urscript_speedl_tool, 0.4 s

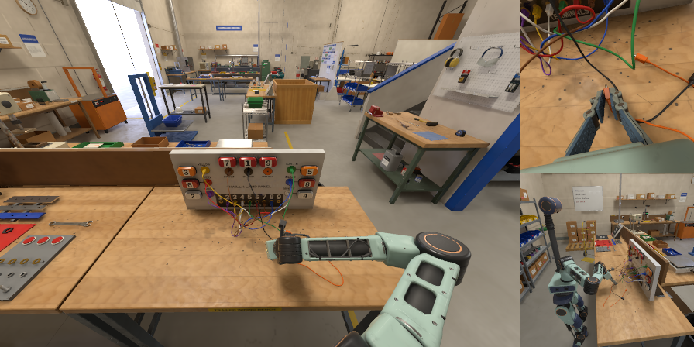R 55 686 445, -10 82 56, 98 -1 19, 13. Base. Head 0 34. Camera 729, 0 56 83, 100 0 0

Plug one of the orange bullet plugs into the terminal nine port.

speedl(in_tool([0.099, 0.061, 0.055, -0.23, 0.13, 0.29]), a=5)
rq_move(255)
set_base([0.000, 0.000, 0.000])
set_head([0.00, 0.00])
